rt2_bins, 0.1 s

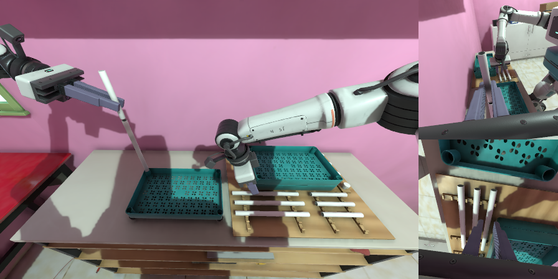R 433 -157 70, 0 -42 -91, 100 -1 0, 24. L 517 257 347, -1 -91 -42, -100 1 1, 13. Base. Head 0 40. Camera 155 0 518, 77 0 -64, 0 -100 0

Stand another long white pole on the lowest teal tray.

0 128 128 122 128 128 128 206 128 128 126 128 128 128 255 128 128 128 128 128
